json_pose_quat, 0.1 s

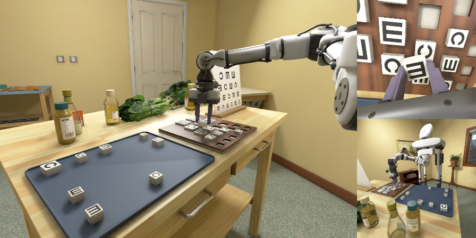R 693 -184 64, 0 0 -100, -95 -33 0, 36. Base. Camera 284 430 288, 63 -72 -29, -75 -66 1
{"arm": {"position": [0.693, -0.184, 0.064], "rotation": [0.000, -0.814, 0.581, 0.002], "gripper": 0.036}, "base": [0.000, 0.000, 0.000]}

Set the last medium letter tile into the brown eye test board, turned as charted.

{"arm": {"position": [0.683, -0.241, 0.060], "rotation": [-0.001, -0.743, 0.669, -0.002], "gripper": 0.026}}
